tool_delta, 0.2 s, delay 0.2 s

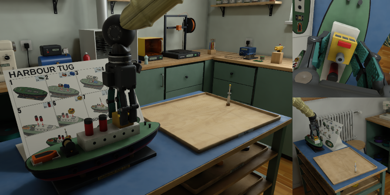R -71 263 645, 0 100 1, 60 1 -80, 55. Camera 407, 0 31 95, 100 1 0

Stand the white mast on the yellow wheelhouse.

R510499464500500497500
